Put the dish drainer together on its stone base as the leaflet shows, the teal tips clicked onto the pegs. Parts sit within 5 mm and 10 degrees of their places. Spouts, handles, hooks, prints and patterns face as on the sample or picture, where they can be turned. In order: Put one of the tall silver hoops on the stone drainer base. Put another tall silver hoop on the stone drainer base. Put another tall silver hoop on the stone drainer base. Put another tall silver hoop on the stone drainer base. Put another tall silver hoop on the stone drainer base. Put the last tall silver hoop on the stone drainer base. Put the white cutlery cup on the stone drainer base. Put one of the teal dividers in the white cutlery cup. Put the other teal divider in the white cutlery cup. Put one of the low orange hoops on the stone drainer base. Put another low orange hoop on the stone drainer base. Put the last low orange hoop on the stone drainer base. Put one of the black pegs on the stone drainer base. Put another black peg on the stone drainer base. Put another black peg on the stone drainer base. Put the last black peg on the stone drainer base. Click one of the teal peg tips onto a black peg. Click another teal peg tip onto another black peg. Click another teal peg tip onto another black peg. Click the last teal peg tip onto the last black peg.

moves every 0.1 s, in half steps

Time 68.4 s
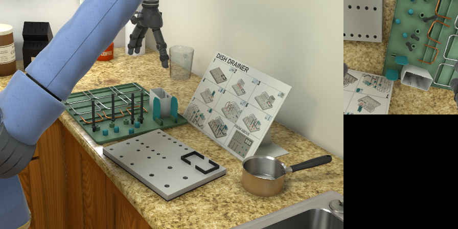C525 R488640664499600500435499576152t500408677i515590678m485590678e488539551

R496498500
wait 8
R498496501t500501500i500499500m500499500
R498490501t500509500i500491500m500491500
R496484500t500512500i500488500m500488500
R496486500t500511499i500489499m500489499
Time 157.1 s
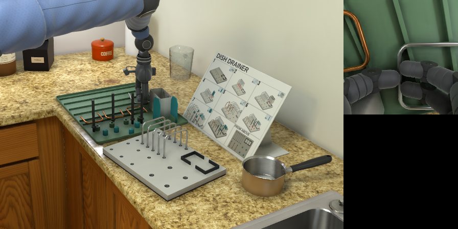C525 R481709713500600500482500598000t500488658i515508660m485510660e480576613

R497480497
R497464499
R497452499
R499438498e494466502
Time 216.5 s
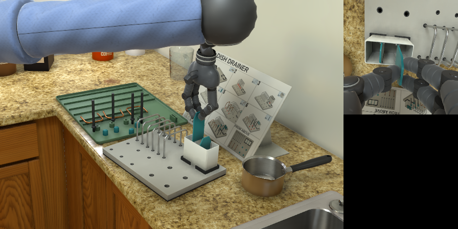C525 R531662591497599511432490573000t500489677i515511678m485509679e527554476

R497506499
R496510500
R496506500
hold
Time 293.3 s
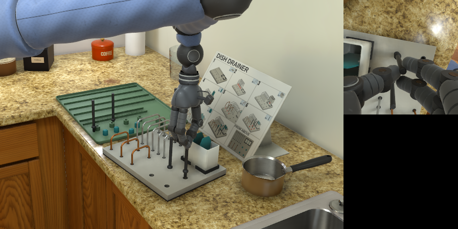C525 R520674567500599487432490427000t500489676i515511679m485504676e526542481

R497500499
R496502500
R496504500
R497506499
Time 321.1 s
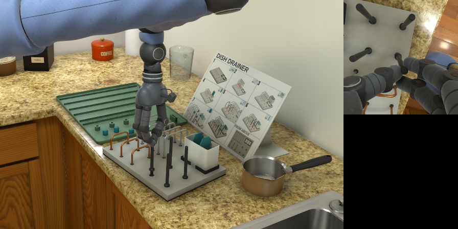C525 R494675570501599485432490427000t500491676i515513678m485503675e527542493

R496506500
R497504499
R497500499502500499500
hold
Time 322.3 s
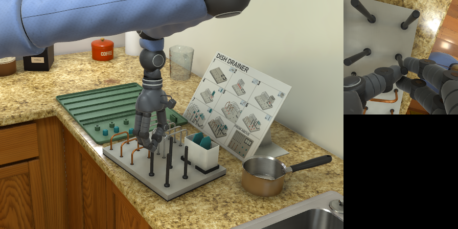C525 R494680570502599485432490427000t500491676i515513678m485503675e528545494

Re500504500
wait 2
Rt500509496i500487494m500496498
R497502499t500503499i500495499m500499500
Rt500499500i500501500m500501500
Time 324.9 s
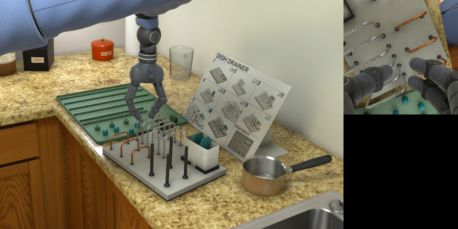C525 R486674614497600492401496487023t500477676i515522678m485522678e524540530

R482506580506536500500
R482506580506536498500e488514558
R483506577504536499500e485512561
R482506580504536499500
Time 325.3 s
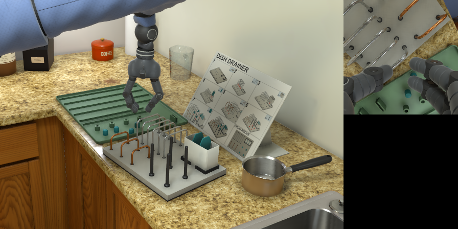C525 R483676631496600496401496514023t500477676i515522678m485522678e522543544

R482508580506536498500
R482516576506534498500
R483520573506532498500
R485536566504530499500
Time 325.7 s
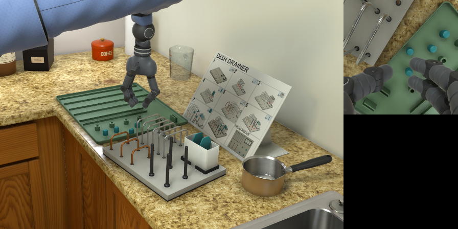C525 R480679648496600499408497538023t500477676i515522678m485522678e518548556

R486546557504526499500e487542550
R489558543504520499500e490544540
R492560529504514499500e493542531
R494554517504508499500
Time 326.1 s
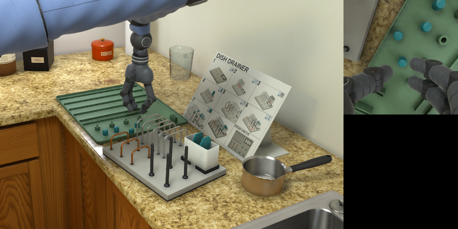C525 R478691658496600501415497552023t500477676i515522678m485522678e515556566

R497544508
R496530501
R497516499
R498504501
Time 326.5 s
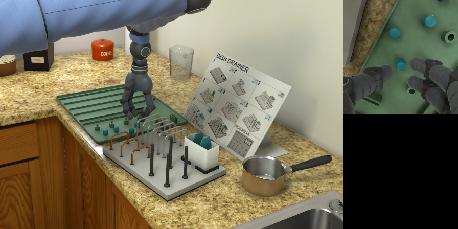C525 R478699659497600502416496553023t500477676i515522678m485522678e515561568

hold
hold
hold
R497506499
R497514497500502500500
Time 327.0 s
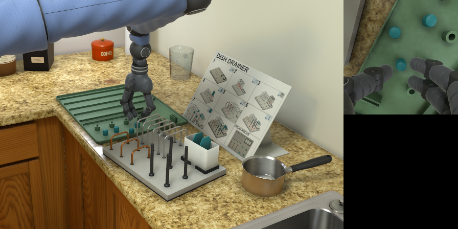C525 R478700659497600502416496553023t500477676i515522678m485522678e515562568

R497522497
R497526499
R496522500
R496512501
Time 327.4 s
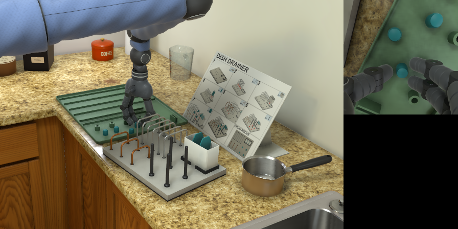C525 R478705659497600502416496554023t500477676i515522678m485522678e515566569

R496504501
R497500499
hold
Rt500504500i500495500m500495500
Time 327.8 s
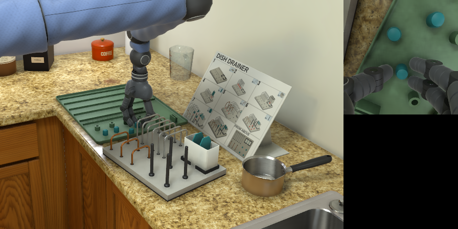C525 R478706659497600502416496554023t500477676i515522678m485522678e515566569

hold
Rt500504500i500495500m500495500
Rt500504500i500494500m500495500
Rt500504500i500494500m500495500
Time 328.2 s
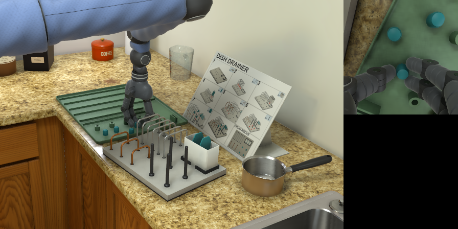C525 R478706659497600502416496554013t500481676i515517678m485517678e515566569

Rt500504500i500494500m500495500
Rt500501499i500499499m500499499
Rt500504498i500497498m500497498
Rt500507497i500495497m500495497
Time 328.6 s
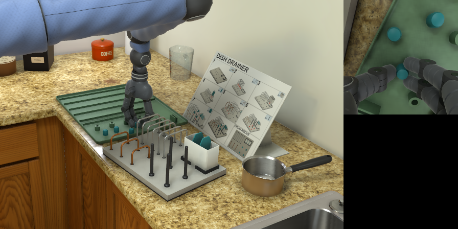C525 R478706659497600502416496554009t500482676i515514678m485515678e515566569

Rt500508497m500494498
hold
hold
R496490500m500494498
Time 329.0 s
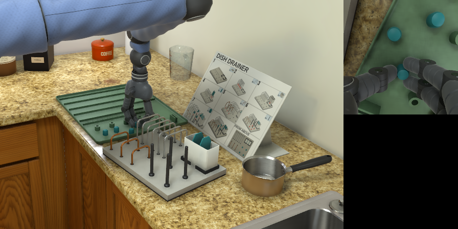C525 R478706659497600502416496554008t500484676i515513678m485515678e515566569

R497478499
R499462496e502478493
R500446494e502468489
R503428486e509460473
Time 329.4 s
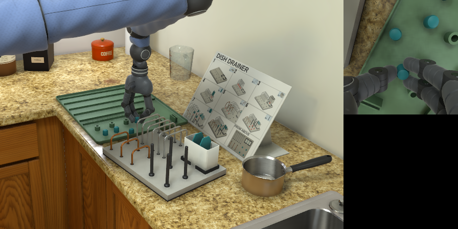C525 R478699659497600502416496554008t500484676i515513678m485515678e516561567

R506418476500502500500e512456463
R513412463500504500500e514450452
R517416450498506501500
R524428435498508501500
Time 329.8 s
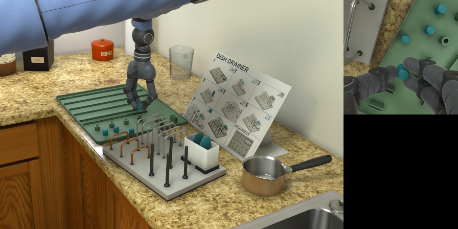C525 R481682651497600503417496556008t500484676i515513678m485515678e519551556

R531440424498510501500
R535454413498510501500
R536462411498510501500e523484405
R537470406498510501500e521486400
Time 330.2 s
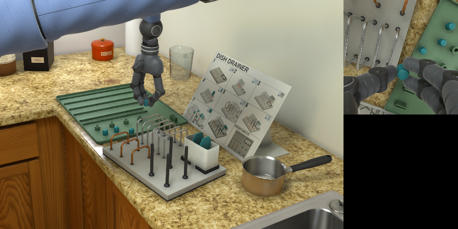C525 R489672634497600503422496562008t500484676i515513678m485515678e525546536

R538472404497510499500
R538476404497510499500
R538476404498510501500
R538476404498510501500e509510391
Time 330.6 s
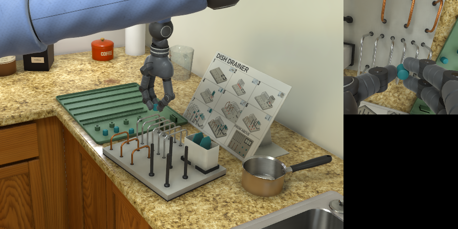C525 R497667614497600503426496568008t500484676i515513678m485515678e528546513

R539474406497510499500e505506391
R537476406497512499500e501512392
R534478410498512501500e496514396
R531486419498508501500
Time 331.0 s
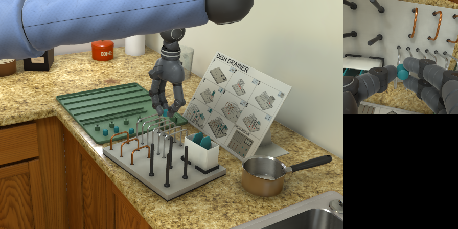C525 R506662594497600503432496573008t500484676i515513678m485515678e528548489

R527496432497506499500
R520510447497506499500
R513518463
R507524478500504500500
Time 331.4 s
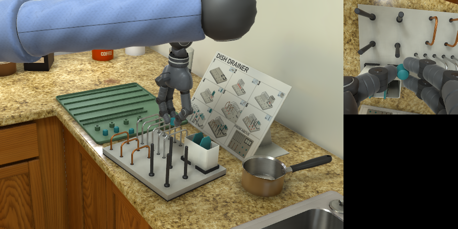C525 R511664582497600503435496576008t500484676i515513678m485515678e527552476

R502524489499502498500
R498518494
R496510500500500500500
R496504500
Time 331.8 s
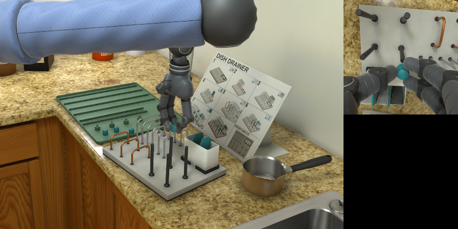C525 R512668580497600502436496577008t500484676i515513678m485515678e527555475

hold
hold
hold
R490500495502500499500
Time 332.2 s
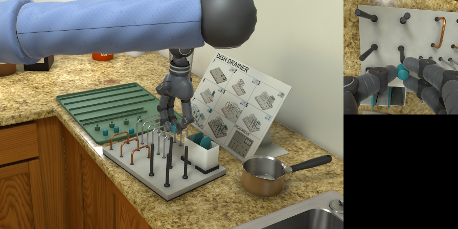C525 R512669580497600503436496577008t500484676i515513678m485515678e527555475

R484504491504500500500e496506478
R486508492
R492508495
R496510500
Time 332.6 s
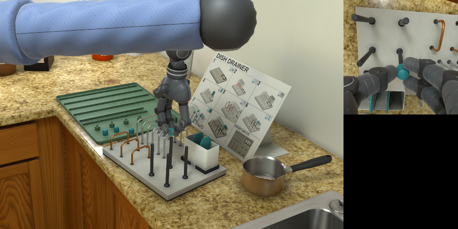C525 R510671579497600505436495577008t500484676i515513678m485515678e527556473

R496512501
R496512501
R497512499
hold
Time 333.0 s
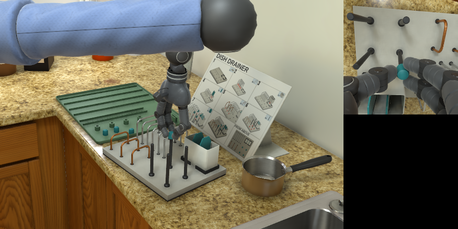C525 R510674579497600504436495577007t500484676i515513678m485515678e527557473

hold
R496496500
Ri500497499m500493497
R496498500t500505498m500495498
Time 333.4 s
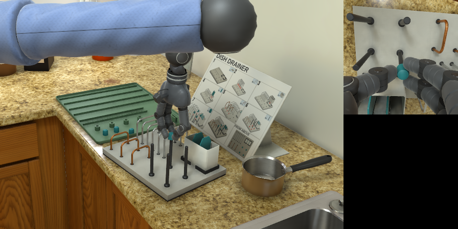C525 R510674579497600505436494577007t500484676i515513678m485515678e527557473

R497502499t500502500i500499500m500498500
R497506499t500499500i500501500m500501500
R496508500t500498500i500502500m500502500
R496506501t500497500i500503500m500503500
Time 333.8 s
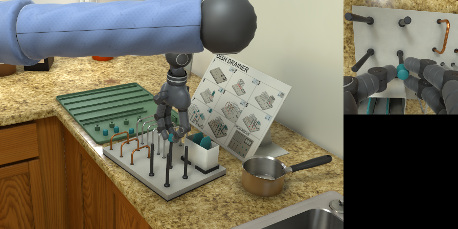C525 R510676579497600505436494577010t500482676i515514678m485516678e528558474

R496504501t500497500i500503500m500503500
Ri500503500
Ri500503500m500502500
Ri500503500
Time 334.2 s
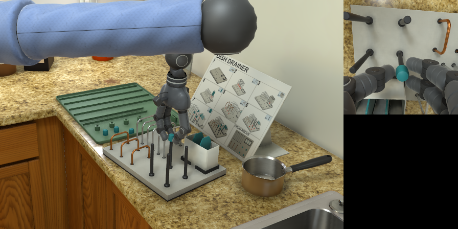C525 R510677579497600505436495577016t500479676i515518678m485519678e528558474

R497494499
R497484499
R497472499t500499500
R496468500
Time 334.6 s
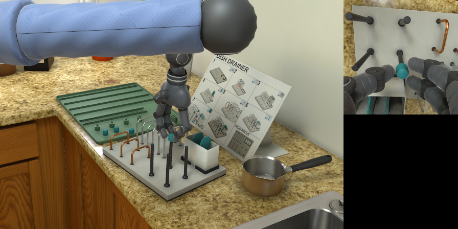C525 R510674579497600505436494577018t500479676i515519678m485520678e527557473

R494472500499500498500t500504500i500496500m500495500
R488480509494500496500
R485486517491500493500t500504500i500495500m500494500e506474554
R487492516492500497500t500504500i500495500m500494500
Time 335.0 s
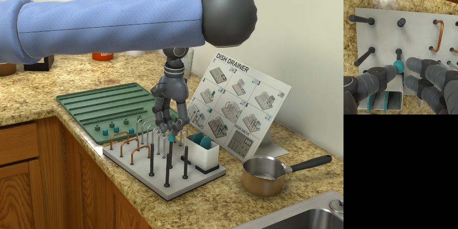C525 R508670580500600502436499577010t500483676i515516678m485515678e528554479

Rt500504500i500495500m500494500
Rt500504500i500495500m500494499
R498498494t500504500i500495500
R497500497t500504500i500495500m500497500
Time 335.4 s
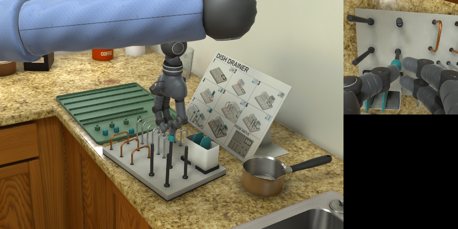C525 R508670581499600500436500577000t500488676i515510678m485508678e528553480

R496502501t500504500
R497504503t500502499i500498499m500498499
R496506501t500505498i500496498m500495498
R498510494t500506498i500494498m500494498
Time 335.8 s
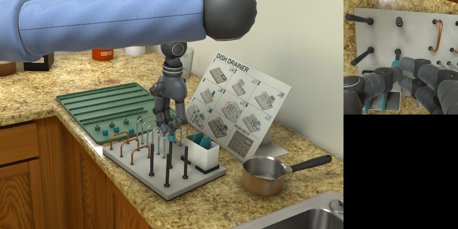C525 R508671581500600500436500577000t500492675i515506677m485506677e528553481

R500516489t500505498i500495498
R502520489m500495498
R503524490
R502522493
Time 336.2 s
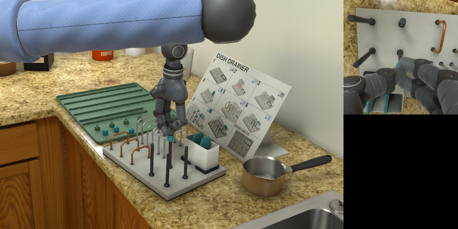C525 R509672580500600500436500577000t500497672i515506677m485506678e528554479

hold
hold
R497524497
R495528498
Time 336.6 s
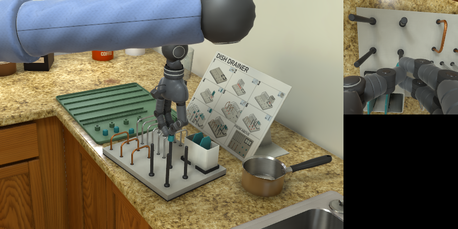C525 R509672580500600501436500577000t500497672i515506677m485506678e528554479

R493528498
R493528498
R493528498
hold
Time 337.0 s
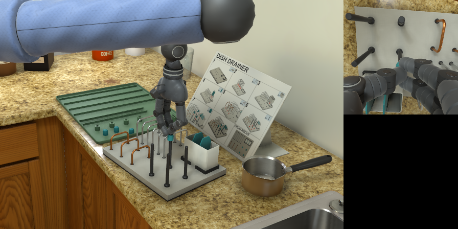C525 R508672581500600501436499577000t500498671i515506677m485507677e528554480

hold
hold
R495518493
R495508493
R496496495
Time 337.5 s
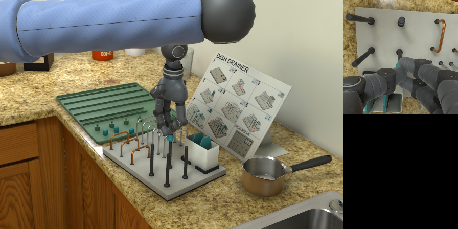C525 R508672580500600500436500577000t500497672i515506677m485506677e528554480

R495484498t500500502e498492494
R495474498
R493466498
R493470498
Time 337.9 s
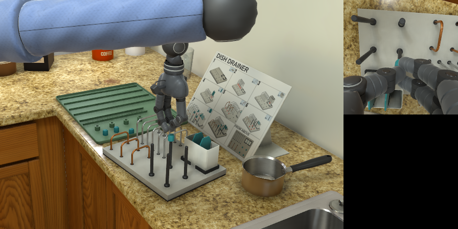C525 R509669580499600500436499577000t500496674i515506677m485506678e528552479

R496474500i500495498
R494474502
R490470508
R479472519t500496501i500500499m500500499
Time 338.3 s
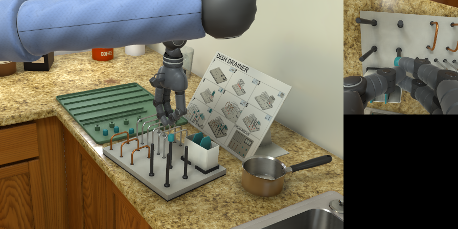C525 R508662581499600500436499577000t500496674i515506678m485506678e527551478

R468478529t500487502i500510500m500510500e502480532
R456494541t500481503i500516501m500516501e503480552
R446508553t500484502m500515501e505488569
R435524564t500492501m500508501e507498585
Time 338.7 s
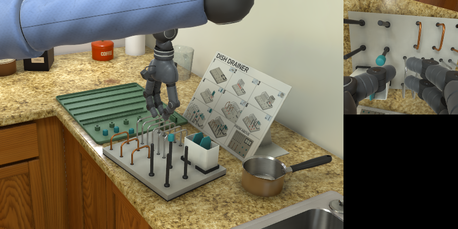C525 R499661589500600500436500577018t500479676i515519678m485519678e528546490

R429534571503500501500i500503500m500503500e504498593
R426538576
R426538576
R426536574503500501500
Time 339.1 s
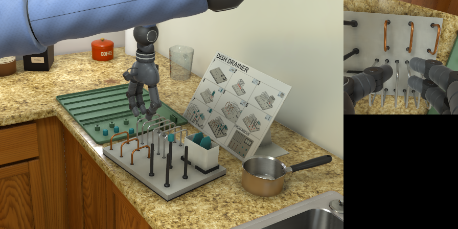C525 R487668603499600500436499577023t500477677i515522678m485522678e528546514

R424538575e491516604
R424538575e487514604
R424538575503500501500e485524600
R426538574e482528597
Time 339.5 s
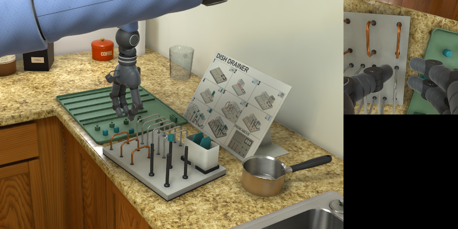C525 R469678621499600501436499577023t500477677i515522678m485522678e525549538

R428538573504498500500e477528595
R432540567e476530587
R440544560503500501500e477538578
R450546549e480536564
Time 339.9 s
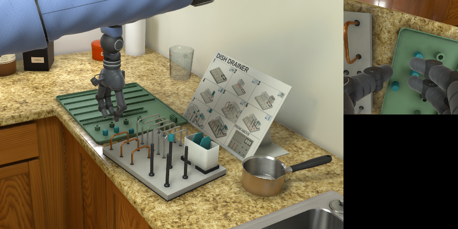C525 R455687636498600502435497576023t500477677i515522678m485522678e518554559

R462546536503500501500
R476542520
R485534512
R493524503
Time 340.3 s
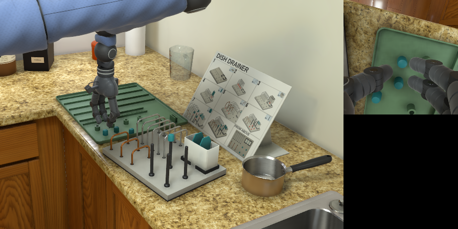C525 R450697641498600503436497576023t500477677i515522678m485522678e515561568

R496514501
R498506501
hold
hold
hold
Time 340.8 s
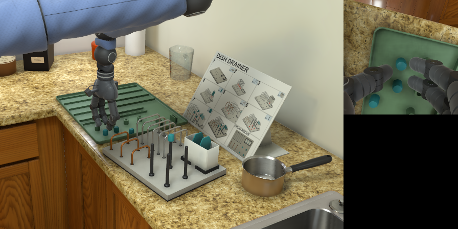C525 R450699642498600503436496576023t500477677i515522678m485522678e515563568

R495506498
R495516498
R495524498
R497524499e500516504
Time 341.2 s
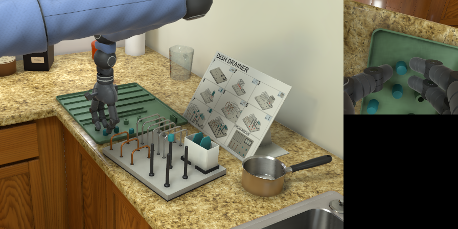C525 R449703641498600503436496576023t500477677i515522678m485522678e515565569

R498520501
R497514499
R497508497
hold
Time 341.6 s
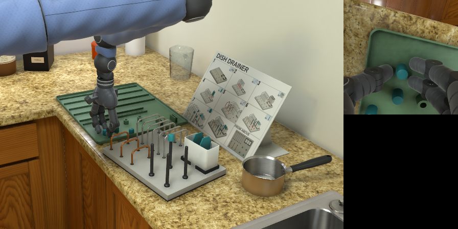C525 R450706641498600503436496576023t500477677i515522678m485522678e515567569

Rt500504500i500495500m500495500
Rt500505500i500494500m500494500
Rt500505500i500494500m500494500
Rt500505500i500494500m500494500
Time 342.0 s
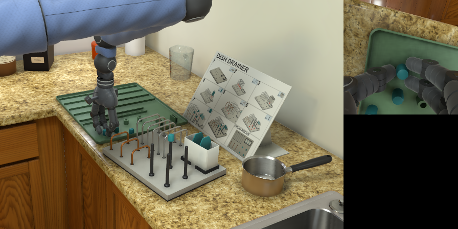C525 R450706641498600503436496576012t500482677i515516678m485516678e515567569

Rt500505500i500494500m500494500
Rt500500499i500494500m500499500
Rt500503499i500498499m500497499
Rt500506497i500497497m500495497
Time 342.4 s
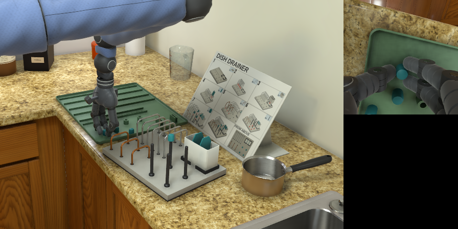C525 R450706641498600503436496576009t500482677i515513679m485514679e515567569

Rt500508497i500496497m500494497
hold
hold
Rt500507498
hold
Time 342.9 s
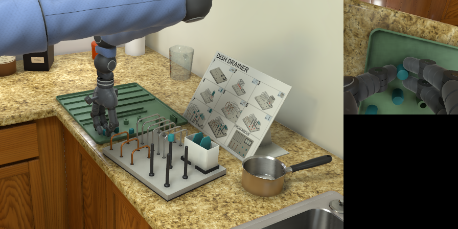C525 R450706641498600503436496576008t500483676i515513678m485514678e515567569

Rm500494498
Rt500507497
R496496500t500508497
R496488500i500495499
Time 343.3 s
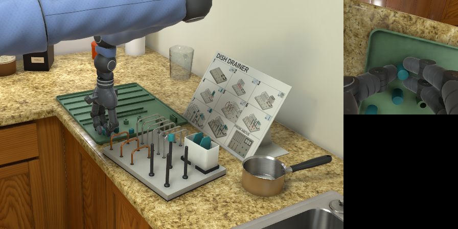C525 R449706641498600503436496576007t500484676i515513678m485514678e515567569

R497478499
R501462497
R503446492
R511430485e513452463
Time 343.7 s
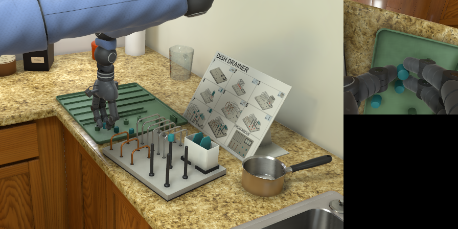C525 R450697640498600503436496576007t500484676i515513678m485514678e516563567

R522420474e515448451
R535422463e523454433
R545428450e526458419
R556442440e530466405
